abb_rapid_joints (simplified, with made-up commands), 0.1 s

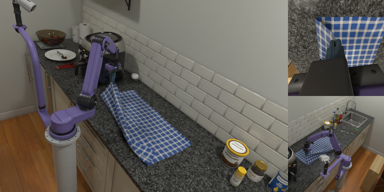R joints -6 -33 21 99 -1 58 -56, 432 253 142, 3 1 -100, 100 9 3, 2. Camera -245 -765 809, 60 60 -53, 77 -62 16
MoveAbsJ [-5.9,-33.1,21.4,99.2,-0.8,57.8,-55.8], v10, fine, tool0;
g_MoveTo 1.9;

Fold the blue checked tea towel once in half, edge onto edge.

MoveAbsJ [-5.2,-29.8,28.9,88.8,-0.8,59.9,-62.9], v500, fine, tool0;
g_MoveTo 0.0;
